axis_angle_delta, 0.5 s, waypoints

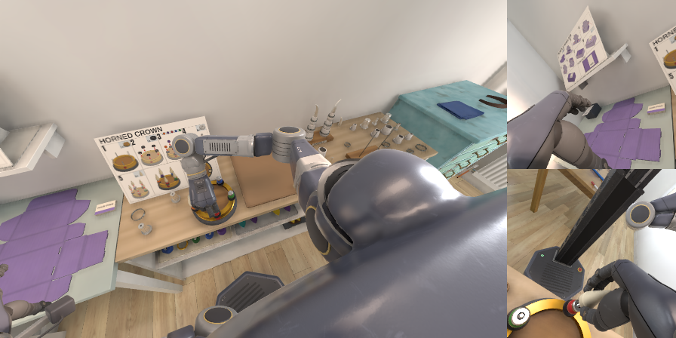R 398 -92 135, 0 0 -100, -96 29 0, 19, tips 15 30 125, 24 64 125, 6 64 125, -10 43 56, -22 42 51. L 400 329 264, 54 17 -83, -79 -24 -56, 96, tips 15 12 123, 21 -106 124, 4 -106 125, -13 -107 122, -28 -104 102. Base. Head -37 52. Camera 94 -46 696, 50 -37 -78, -60 -80 0

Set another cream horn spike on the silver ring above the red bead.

right position: 0.4 -0.1 -1.0; rotation: -0.97 -0.24 0.02 4.1; gripper: 0.5; thumb: 0.2 1.7 -0.4; index: -0.2 -0.9 -0.3; middle: 0.0 -0.8 -0.3; ring: 0.0 0.0 0.0; little: 0.0 0.0 0.0
left position: 0.0 0.0 0.0
base: 0.0 0.0 0.0
